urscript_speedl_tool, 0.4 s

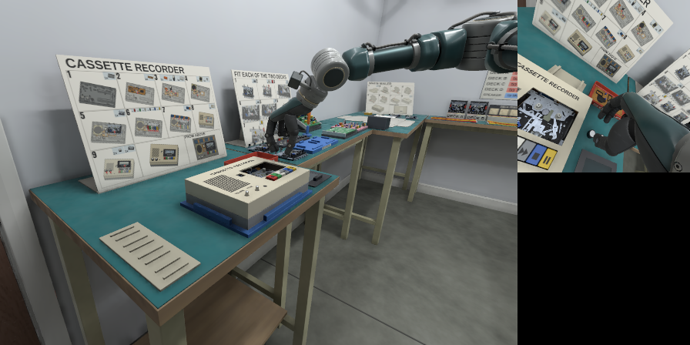R 64 165 651, -1 100 -1, -74 0 67, 28, tips 15 25 124, 23 69 126, 6 68 125, -10 40 66, -22 39 60. Base. Camera 253, 1 34 94, 100 -3 0

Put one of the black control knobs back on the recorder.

speedl(in_tool([-0.025, 0.003, 0.088, 0.01, -0.01, -0.15]), a=5)
rq_move(181)
set_thumb([0.000, 0.000, 0.000])
set_index([0.000, 0.000, 0.000])
set_middle([0.000, 0.000, 0.000])
set_ring([0.000, 0.000, 0.000])
set_little([0.000, 0.000, 0.000])
set_base([0.000, 0.000, 0.000])
